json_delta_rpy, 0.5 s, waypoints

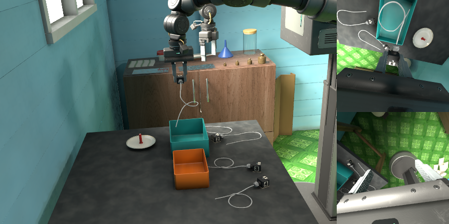R 470 -170 253, 0 0 -100, -52 -86 0, 110. L 632 169 257, 0 0 -100, 100 -2 0, 27. Base. Camera 702 1538 685, -1 -92 -38, -100 4 -8

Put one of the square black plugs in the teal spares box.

{"right": {"position": {"x": -0.1, "y": 0.3, "z": 0.1}}, "left": {"position": {"x": 15.8, "y": 7.8, "z": -169.3}, "rotation": {"roll": 0.3, "pitch": -0.4, "yaw": -0.5}, "grip": 0.01}, "base": {"forward": 0.2, "left": 0.0, "turn_left": 0.0}}
